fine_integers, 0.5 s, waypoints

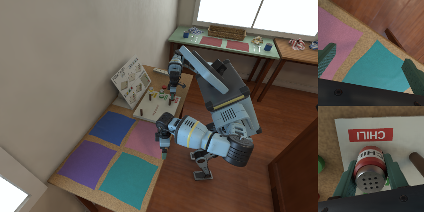R 371 -204 855, -1 0 -100, 16 99 0, 42. L 483 353 973, 0 0 -100, 0 100 0, 110. Base. Camera 546 836 1749, -5 -72 -69, -100 4 3
37116,-20444,85462,-2589,-31251,5,4192,48323,35272,97269,-1,31410,4,11000,0,0,0

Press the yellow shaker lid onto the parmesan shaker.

37025,-20401,85322,-2560,-31202,-33,6730,48344,35275,97274,3,31410,7,11000,-8,-10,1
